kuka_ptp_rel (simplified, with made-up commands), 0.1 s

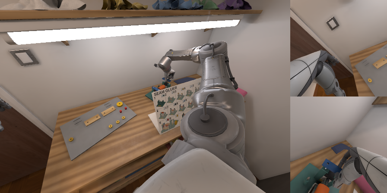R joints 66 89 -88 64 -110 65 -90, 544 -768 153, 0 -2 -100, 1 -100 2, 7, tips 17 36 122, 18 70 123, 7 48 68, -11 47 60. L joints 75 57 -53 123 61 -95 77, 635 150 361, 0 0 -100, -100 0 0, 104, tips 9 10 133, 25 -112 135, 6 -113 135, -11 -113 131. Torso joints 747. Base. Head -44 41. Camera 116 -61 654, 54 -52 -66, -70 -72 0

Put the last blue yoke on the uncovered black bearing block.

R: PTP_REL {A1 -0.73, A2 0.35, A3 0.29, A4 -0.16, A5 1.58, A6 -0.65, A7 0.32}
R: GRIP(0.0)
